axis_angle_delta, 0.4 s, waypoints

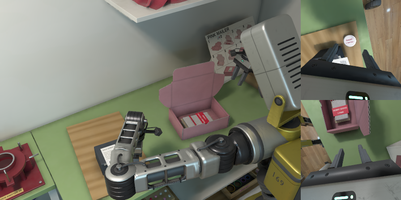R 539 -217 188, 0 31 -95, 100 0 0, 44. L 330 386 114, 0 0 -100, -91 42 0, 76. Base. Camera -439 636 1060, 72 -29 -63, -39 -92 -2

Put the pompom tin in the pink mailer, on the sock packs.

right position: 0.0 0.0 0.0
left position: 0.2 0.0 -8.8; rotation: 0.45 0.25 0.85 0.1
base: 0.0 0.0 0.0
